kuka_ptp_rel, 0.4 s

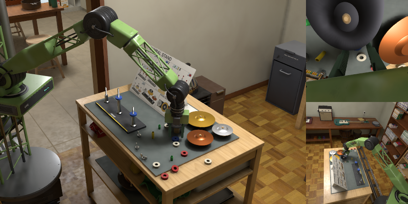R joints 5 55 77 0 48 -105, 1019 -78 792, 0 0 -100, 98 19 0, 48. Torso joints 573. Base. Camera 1316 -1473 1805, -25 83 -50, 96 29 0

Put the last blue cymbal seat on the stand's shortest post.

PTP_REL {A1 -0.04, A2 0.75, A3 0.58, A4 -0.01, A5 -1.36, A6 0.04}
